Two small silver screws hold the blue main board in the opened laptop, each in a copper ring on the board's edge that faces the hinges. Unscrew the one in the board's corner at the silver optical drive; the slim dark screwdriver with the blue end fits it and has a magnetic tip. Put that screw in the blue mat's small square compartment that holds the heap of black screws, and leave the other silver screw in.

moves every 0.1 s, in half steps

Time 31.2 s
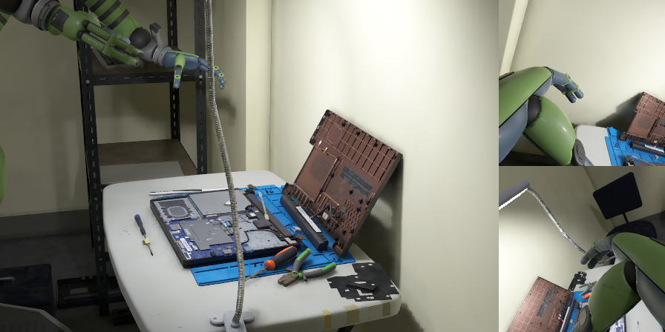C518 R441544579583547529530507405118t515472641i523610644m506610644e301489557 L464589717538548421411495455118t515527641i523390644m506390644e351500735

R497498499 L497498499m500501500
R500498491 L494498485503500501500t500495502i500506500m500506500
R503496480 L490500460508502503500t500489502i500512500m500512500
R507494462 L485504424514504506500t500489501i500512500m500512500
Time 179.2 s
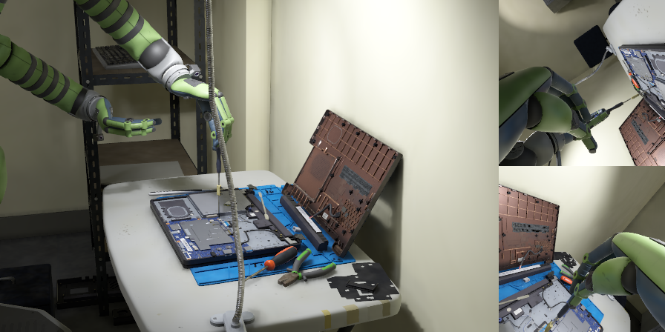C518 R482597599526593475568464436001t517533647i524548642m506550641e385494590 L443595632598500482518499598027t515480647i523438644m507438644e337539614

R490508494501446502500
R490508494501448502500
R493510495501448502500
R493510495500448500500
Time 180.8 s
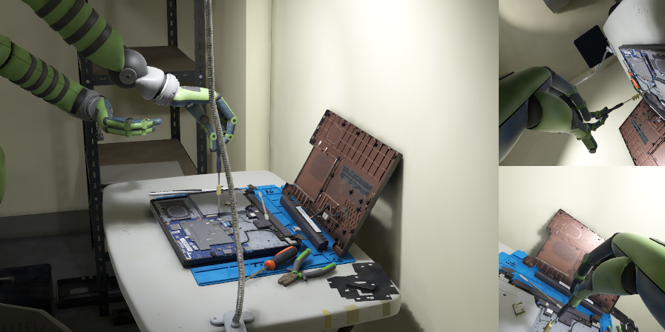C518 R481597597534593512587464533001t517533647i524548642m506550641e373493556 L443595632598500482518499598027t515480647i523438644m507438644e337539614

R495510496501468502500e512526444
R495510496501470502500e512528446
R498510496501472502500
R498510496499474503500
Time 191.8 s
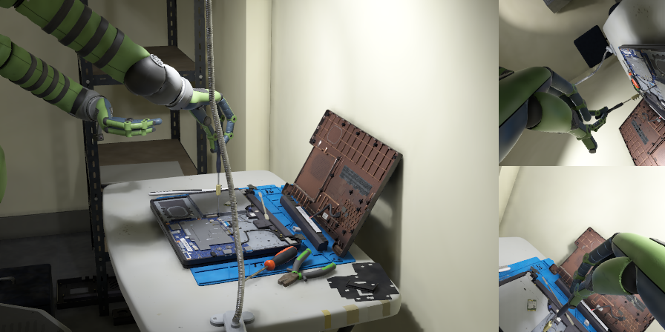C518 R481597597527593524568464564001t517533646i524548642m506550641e377502540 L443595632598500482518499598027t515480647i523438644m507438644e337539614

R500510496499452503500
R501510497499450503500
R498510496499464503500
R497510499498478501500
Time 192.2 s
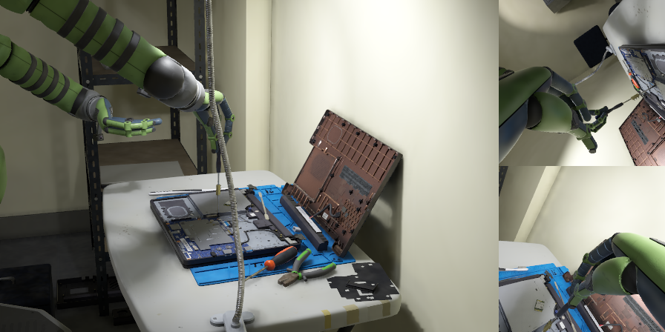C518 R482597597520593530550464579001t517533646i524548642m506550641e382505540 L443595632598500482518499598027t515480647i523438644m507438644e337539614

hold
hold
R497510499
hold
R497508499
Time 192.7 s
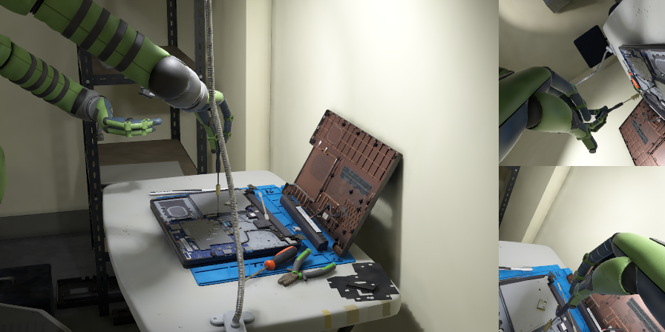C518 R481597597519593530547464581001t517533646i524548642m506550641e383505540 L443595632598500482518499598027t515480647i523438644m507438644e337539614

R498502501
R498498501
R498492501
R496488502500512500500
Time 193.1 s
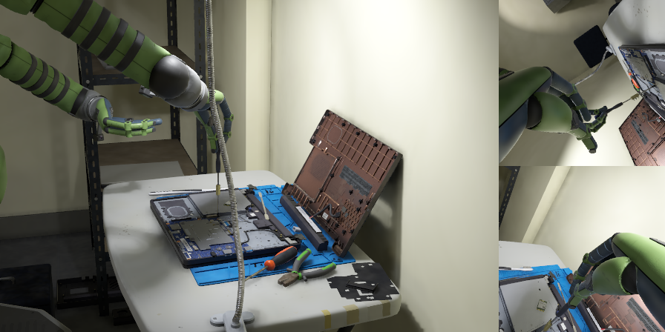C518 R482597596518594530547465581001t517533647i524548642m506550641e383505541 L443595632598500482518499598027t515480647i523438644m507438644e337539614

R496488505500534500500
R494488505502556499500
R492492506500564500500e452476494
R491496505500554500500e462486488
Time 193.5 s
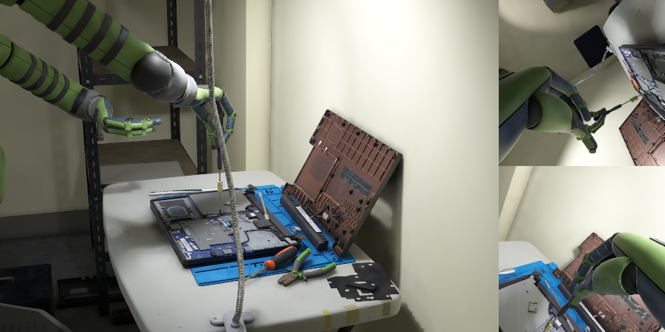C518 R482595597525593526564464567001t517533647i524548642m506550641e377501541 L443595632598500482518499598027t515480647i523438644m507438644e337539614

R492498502498538501500
R494498501497528499500
R495498503497522499500
R492500506498520501500
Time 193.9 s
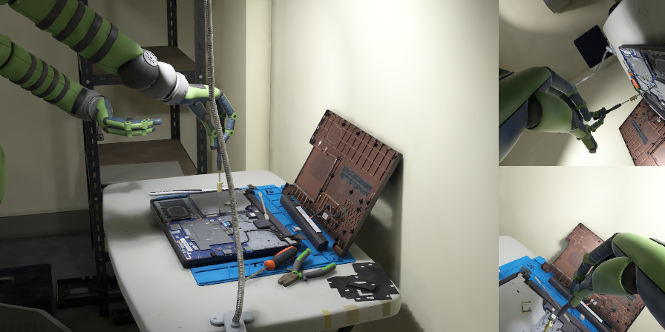C518 R481595597530593519577464553001t517533647i524548642m506550641e373500540 L443595632598500482518499598027t515480647i523438644m507438644e337539614

R494500505501520502500
R495498507500520500500
R497496504500522500500
R496496502499522498500
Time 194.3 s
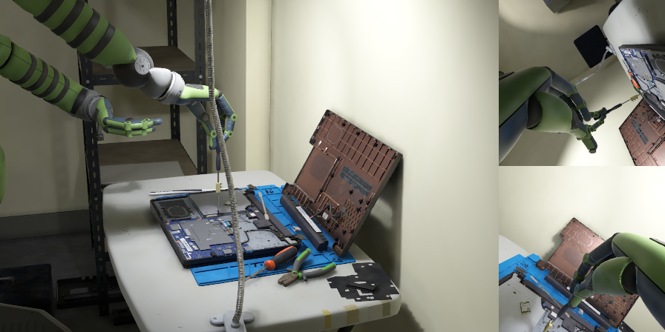C518 R481596598531594516583465544001t517533647i524548642m506550641e373497546 L443595632598500482518499598027t515480647i523438644m507438644e337539614

R498496501499524498500
R498496501499524498500
R496496502500526500500e494482539
R496494502500530500500
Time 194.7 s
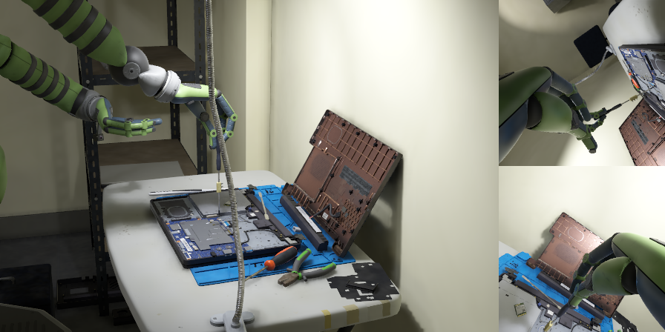C518 R481595597534593512588464533001t517533647i524548642m506550641e372493554 L443595632598500482518499598027t515480647i523438644m507438644e337539614

R497496504500534500500
R497498504500536500500e499488541
R496498505498536501500
R496498502498536501500
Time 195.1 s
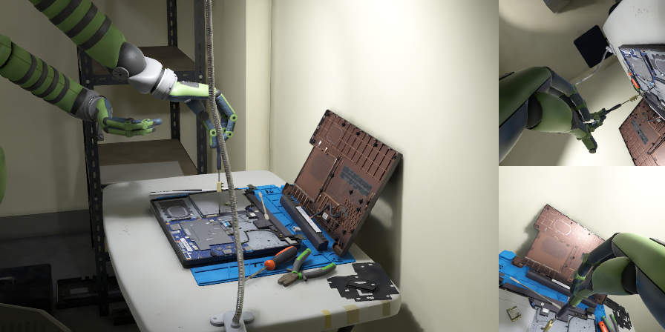C518 R481595597535593506592464515001t517533647i524548642m506550641e371491560 L443595632598500482518499598027t515480647i523438644m507438644e337539614

R496498505498538501500
R497498506499548498500
R497498508499560498500
R498498510498568501500
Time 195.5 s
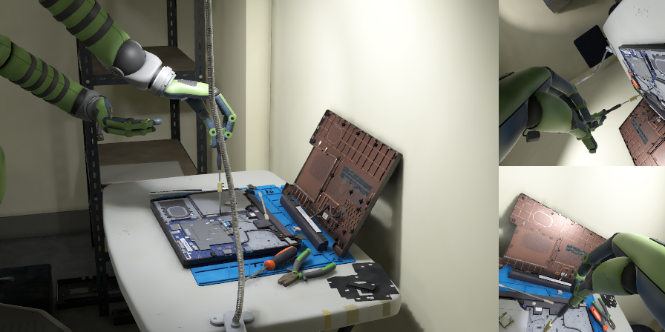C518 R481595598536593496593464490001t517533647i524548642m506550641e372490568 L443595632598500482518499598027t515480647i523438644m507438644e337539614

R500498509498582501500
R501498511498596501500e557518597
R502500512498610501500
R502500512498618501500
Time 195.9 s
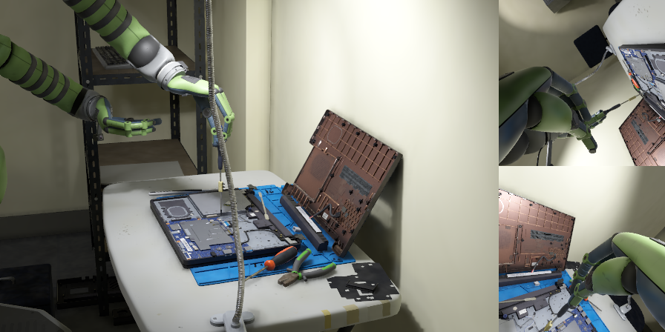C518 R482595598529593479576464445001t517533647i524548642m506550641e380491581 L443595632598500482518499598027t515480647i523438644m507438644e337539614

R503500514498622501500
R505500513498622501500
R508500511500624500500
R509500509500624500500e601608603
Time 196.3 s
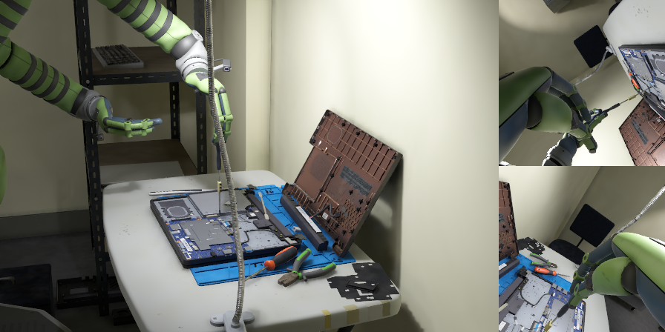C518 R482595598512593467533464413001t517533647i524548642m506550641e394502600 L443595632598500482518499598027t515480647i523438644m507438644e337539614

R508500507500600500500e584598578
R504500507500562500500
hold
hold
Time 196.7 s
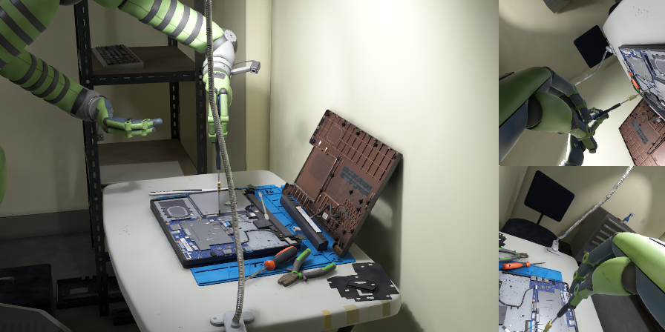C518 R482595599497594465493465407001t517533647i524548642m506550641e404513609 L443595632598500482518499598027t515480647i523438644m507438644e337539614

hold
hold
R498502501498500501500
R498506501499500503500
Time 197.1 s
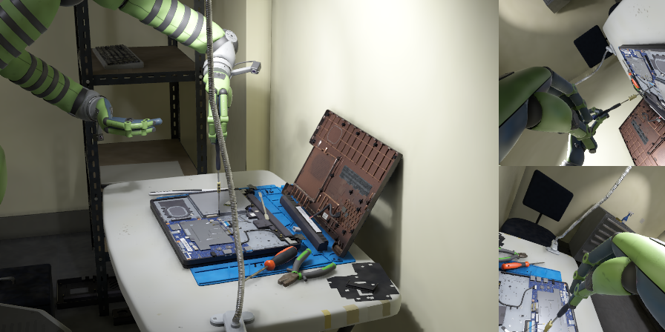C518 R482595599496593465492464407001t517533647i524548642m506550641e404514610 L443595632598500482518499598027t515480647i523438644m507438644e337539614

R498508501
R498508501
R496508502
R496508502
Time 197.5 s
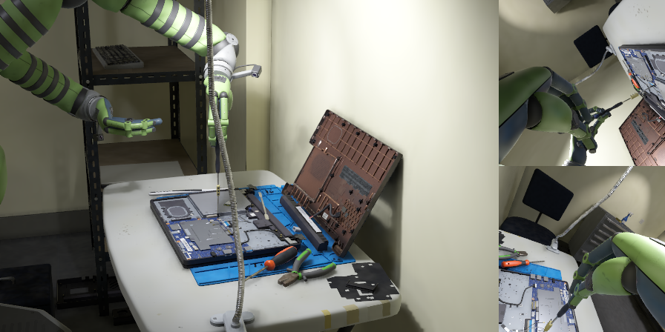C518 R482597599495593465492464407001t517533647i524548642m506550641e405515610 L443595632598500482518499598027t515480647i523438644m507438644e337539614

R496508502
R498510501500498500500
R496510502500484500500
R494510501500468500500
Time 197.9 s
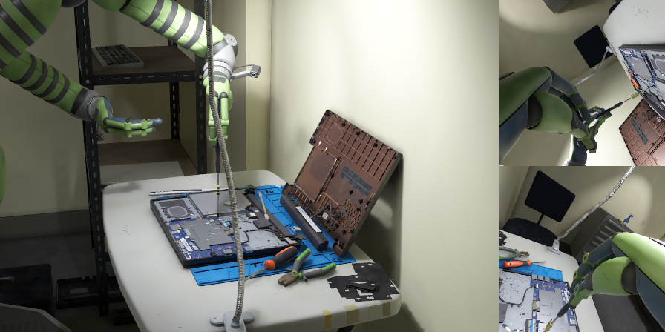C518 R482597599497593464496464407001t517533646i524548642m506550641e405515610 L443595632598500482518499598027t515480647i523438644m507438644e337539614

R491510500502456499500
R491510500502450499500
R490510498501450502500
R490510498501448502500e467458454
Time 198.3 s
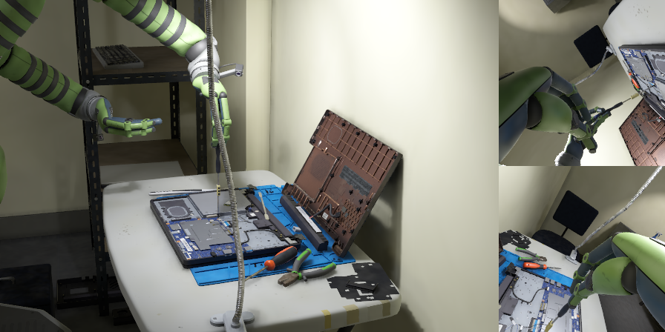C518 R482597599506593465520464409001t517533647i524548642m506550641e399507606 L443595632598500482518499598027t515480647i523438644m507438644e337539614

R491510500501448502500e469462449
R490510498500448500500e468462447
R490510498500448500500
R490510498500448500500
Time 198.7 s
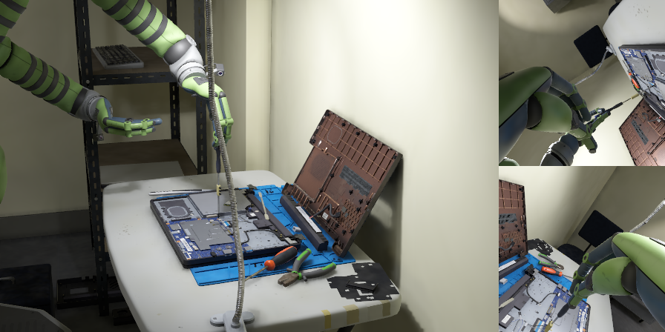C518 R482597599515593467542464417001t517533647i524548642m506550641e393501598 L443595632598500482518499598027t515480647i523438644m507438644e337539614

R490510498501448502500
R490510498501446502500
R491510496501446502500
R491510496501448502500
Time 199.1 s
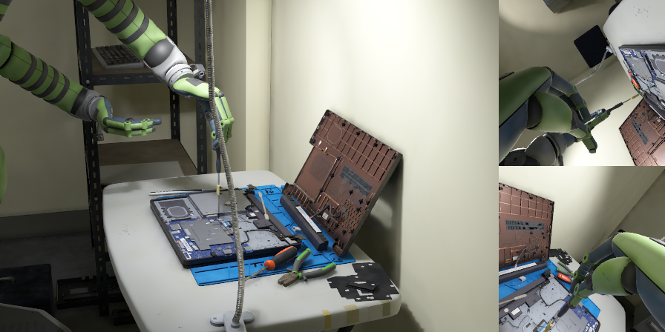C518 R482597599524593474566464434001t517533647i524548642m506550641e387496590 L443595632598500482518499598027t515480647i523438644m507438644e337539614

R490510494500448500500
R490510494500448500500
R490510494501448502500
R493510495501448502500
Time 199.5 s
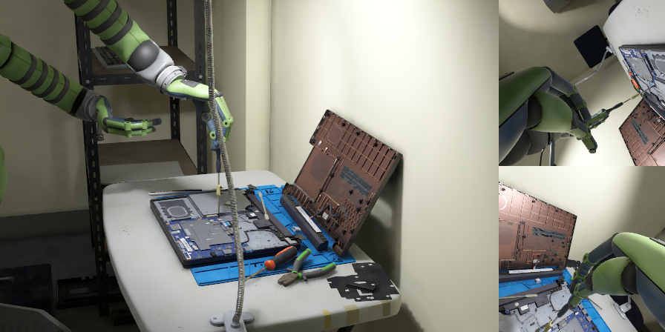C518 R481597599531593481582464455001t517533647i524548642m506550641e381492582 L443595632598500482518499598027t515480647i523438644m507438644e337539614

R493510495501448502500
R494510492501448502500
R494510492501448502500
R494510492501448502500
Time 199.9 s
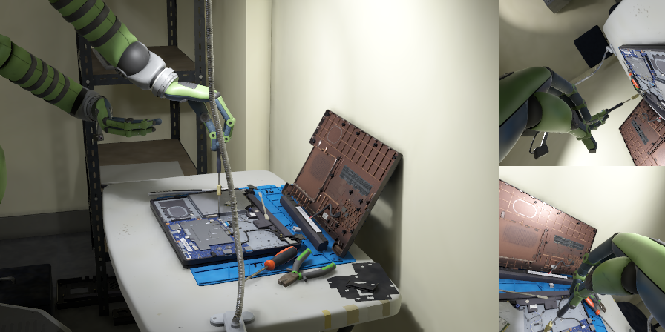C518 R481597598535593491591464480001t517533647i524548642m506550641e377490574 L443595632598500482518499598027t515480647i523438644m507438644e337539614

R495510494500446500500
R495510494500446500500
R495510494501446502500
R495510494501448502500
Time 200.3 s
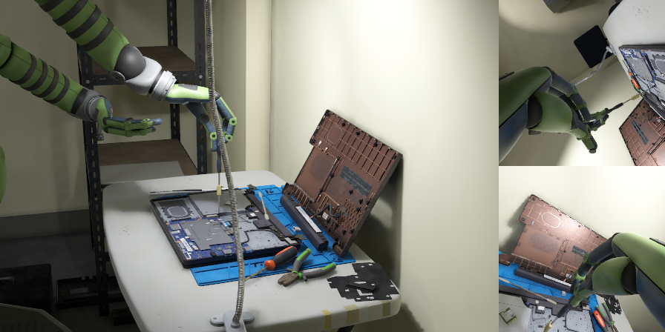C518 R481597598536593501593464507001t517533646i524548642m506550641e374490566 L443595632598500482518499598027t515480647i523438644m507438644e337539614

R495510494501452502500
R495510494499454503500
R495510496499458503500
R495510496499462503500
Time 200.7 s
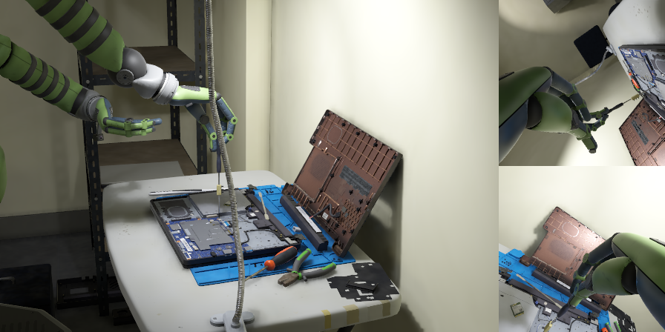C518 R481597598535593510589464529001t517533646i524548642m506550641e373492557 L443595632598500482518499598027t515480647i523438644m507438644e337539614

R495510496501466502500
R495510496501468502500e510526445
R497510495500470500500e512528449
R498510496500472500500e513528451
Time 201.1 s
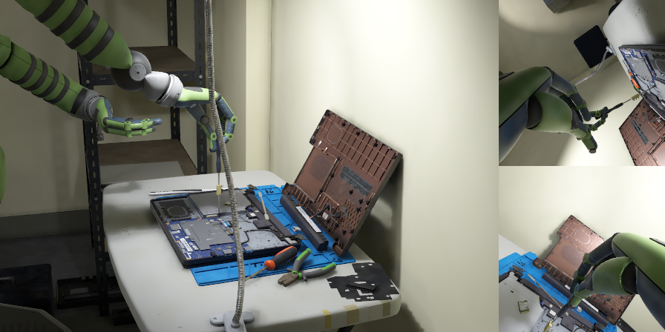C518 R481597597533593515582464544001t517533646i524548642m506550641e373496549 L443595632598500482518499598027t515480647i523438644m507438644e337539614

R498510496501474502500e513532448
R498510496501474502500
R499510494499474503500
R500508496498474501500
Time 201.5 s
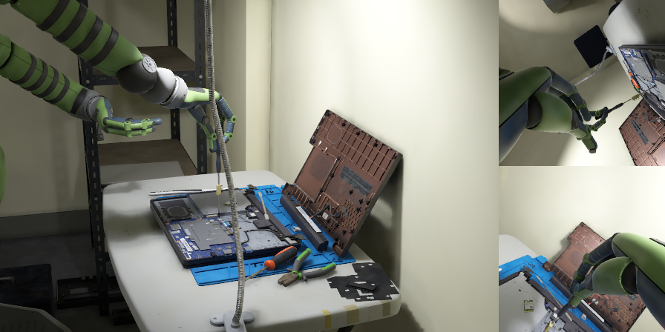C518 R481597597530593520575464555001t517533646i524548642m506550641e375500541 L443595632598500482518499598027t515480647i523438644m507438644e337539614

R500508496498474501500
R498510496500470500500
R500510496501462502500
R500510496501456502500
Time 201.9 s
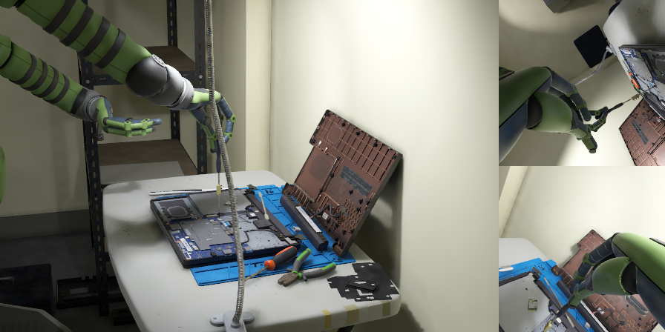C518 R481597597527593524566464565001t518533647i524548642m506550641e377502540 L443595632598500482518499598027t515480647i523438644m507438644e337539614

R500510496499450503500
R500510496498454501500
R498510496498468501500
hold
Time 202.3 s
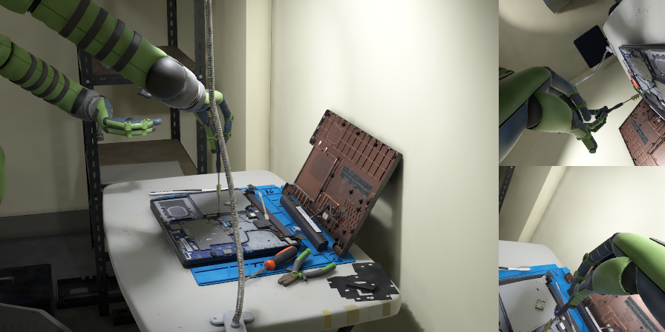C518 R482597597520593530548464580001t518533647i524548642m506550641e382505541 L443595632598500482518499598027t515480647i523438644m507438644e337539614

hold
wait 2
R498506501
R498500501
R498494501
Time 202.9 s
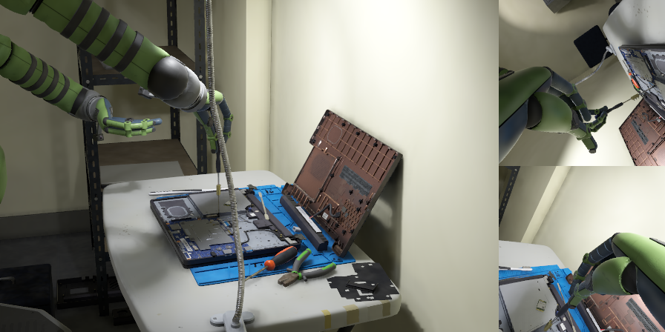C518 R481597597519593530547464581001t518533647i524548642m506550641e383505541 L443595632598500482518499598027t515480647i523438644m507438644e337539614

R496490502498504501500
R495488503500522500500
R494488505500544500500
R492490506500560500500e452472498
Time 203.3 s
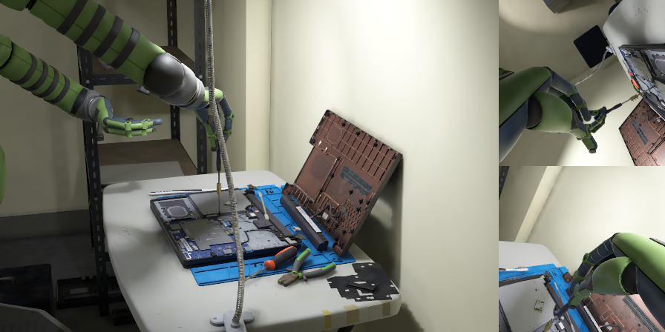C518 R482596597522593528554464576001t517533647i524548642m506550641e380503542 L443595632598500482518499598027t515480647i523438644m507438644e337539614

R491494505500558500500
R492496502500546500500
R492498502498534501500
R495498503498526501500e487494500
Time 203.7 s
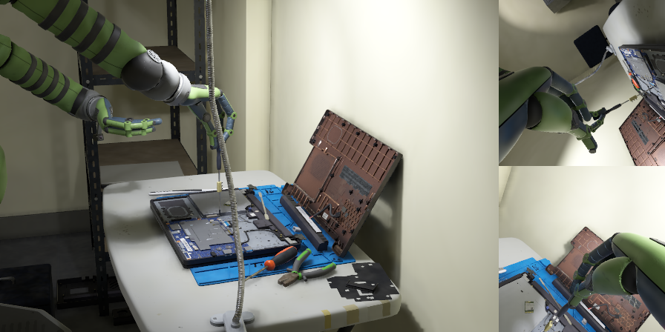C518 R481595597529593521573464558001t517533647i524548642m506550641e374500540 L443595632598500482518499598027t515480647i523438644m507438644e337539614

R494500505498522501500
R494500505500522500500
R494500505500522500500
R496498505500522500500
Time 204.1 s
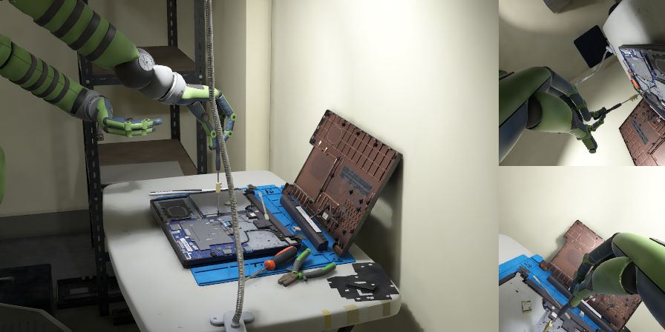C518 R481596597531594518580465549001t517533647i524548642m506550641e373498544 L443595632598500482518499598027t515480647i523438644m507438644e337539614

R496496502500522500500
R496496502499522498500
R498494501499524498500
R497496504499526498500e495482543
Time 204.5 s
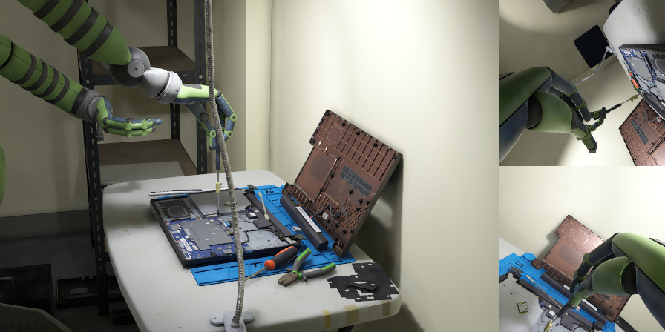C518 R481596597533593514585465539001t517533647i524548642m506550641e372494552 L443595632598500482518499598027t515480647i523438644m507438644e337539614

R497496504500530500500
R497496504500534500500
R497498504498534501500
R497498504498536501500
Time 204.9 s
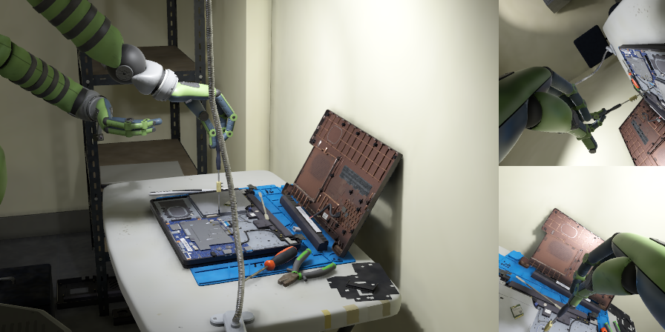C518 R481595598535593508590464524001t517533647i524548642m506550641e371491559 L443595632598500482518499598027t515480647i523438644m507438644e337539614

R497498504498536501500e502490539
R497498504500536500500
R496498505500544500500
R497498506499556498500
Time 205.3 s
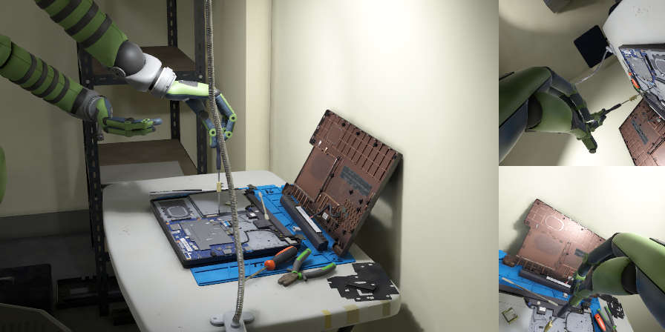C518 R481595598535594501593465505001t517533647i524548642m506550641e371490565 L443595632598500482518499598027t515480647i523438644m507438644e337539614

R498498510498566501500
R498498510498578501500e538506577
R501498511498594501500
R502498512498606501500
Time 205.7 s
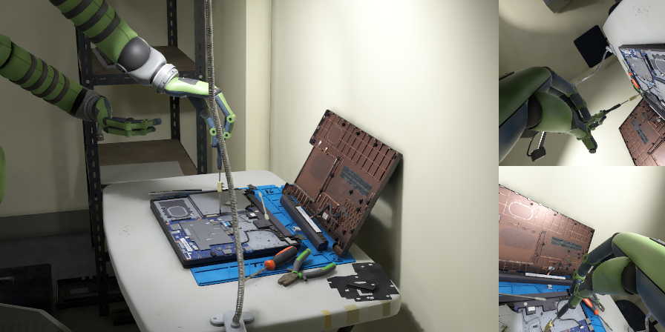C518 R482595598533593488588464468001t517533647i524548642m506550641e376490576 L443595632598500482518499598027t515480647i523438644m507438644e337539614

R502500512498616501500
R502500512498620501500
R505500513498622501500
R506498512498624501500
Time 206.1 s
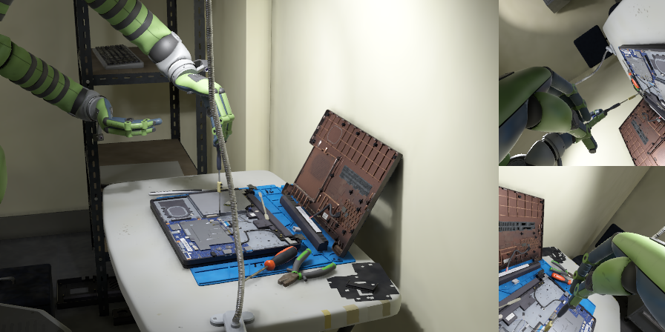C518 R482595598519594470551465422001t517533647i524548642m506550641e388497595 L443595632598500482518499598027t515480647i523438644m507438644e337539614

R510500511500624500500e600606606
R509500509500610500500e592606585
R505500506500574500500
hold
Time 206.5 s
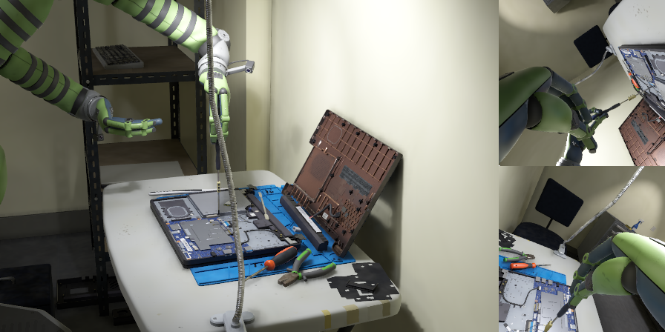C518 R482595599498594465498465406001t517533647i524548642m506550641e402512609 L443595632598500482518499598027t515480647i523438644m507438644e337539614

hold
hold
hold
R500502500
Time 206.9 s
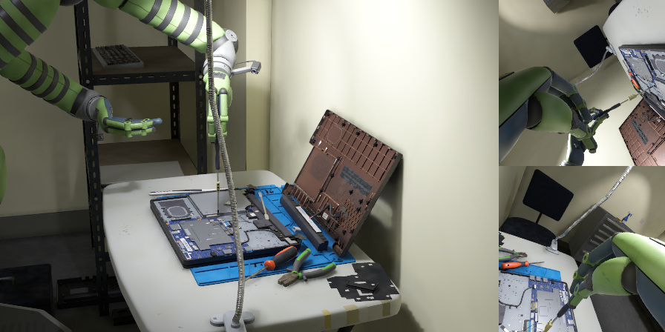C518 R482595599496594465492465407001t517533647i524548642m506550641e404514610 L443595632598500482518499598027t515480647i523438644m507438644e337539614

R498506501
R498508501
R498508501
R498508501
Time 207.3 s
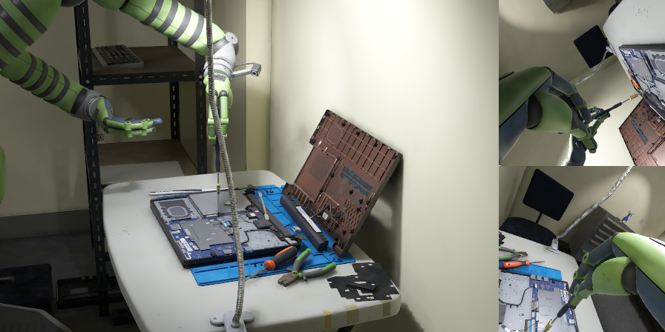C518 R482596599496594465492465407001t517533647i524548642m506550641e404514610 L443595632598500482518499598027t515480647i523438644m507438644e337539614

R498508501
R496508502
R496510502500498500500
R496510502500484500500
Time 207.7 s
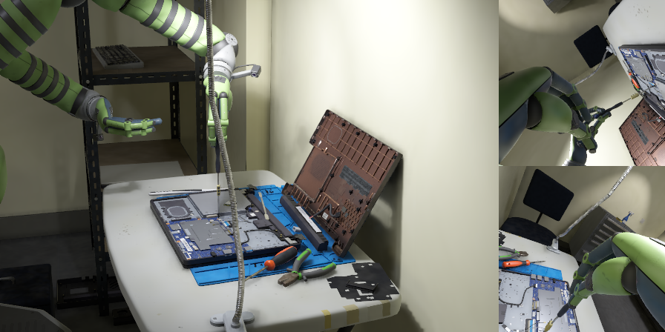C518 R482597599496593465493465407001t517533647i524548642m506550641e404515611 L443595632598500482518499598027t515480647i523438644m507438644e337539614

R495510503500470500500
R492510502501456502500
R489510501501450502500
R491510500501448502500e467456454
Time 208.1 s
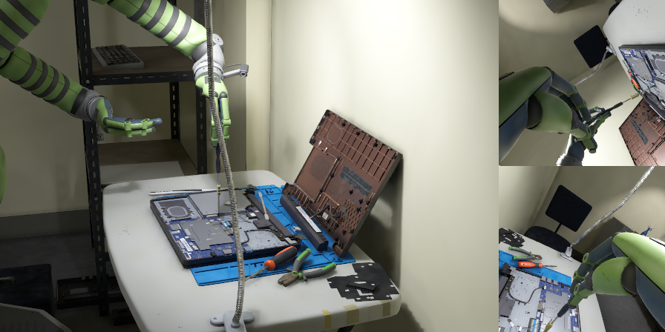C518 R482597599504593465514465408001t517533647i524548642m506550641e400509608 L443595632598500482518499598027t515480647i523438644m507438644e337539614

R491510500500448500500e467458450
R491510500500448500500
R491510500500448500500
R488510499501448502500
